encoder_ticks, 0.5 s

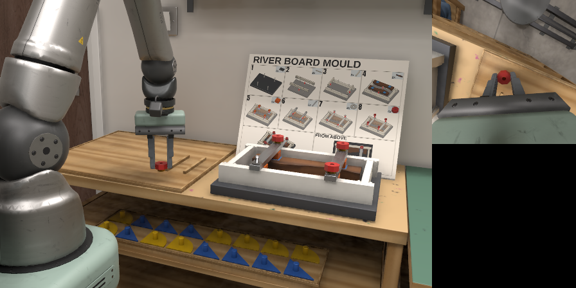R joints 19 20 21 126 -12 36 -17, 437 -2 55, 0 0 -100, -47 88 0, 28. Torso joints 472. Base. Camera -430 -472 375, 90 35 -27, 36 -93 2
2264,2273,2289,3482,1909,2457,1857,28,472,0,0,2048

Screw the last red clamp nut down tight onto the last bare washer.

2466,2213,2377,3416,1942,2585,1293,0,472,0,0,2048
